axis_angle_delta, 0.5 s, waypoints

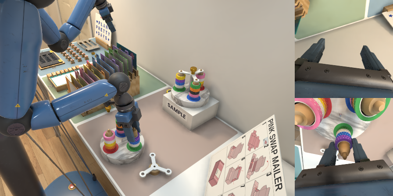R 288 -280 960, 11 -18 -98, 85 53 0, 43. L 574 349 1166, 44 11 -89, 36 89 29, 94. Base. Camera -50 -795 1573, 50 64 -58, 79 -61 1

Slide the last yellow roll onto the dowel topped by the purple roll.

right position: 0.0 0.0 2.2; gripper: 5.4
left position: 0.0 0.0 0.0
base: 0.0 0.0 0.0
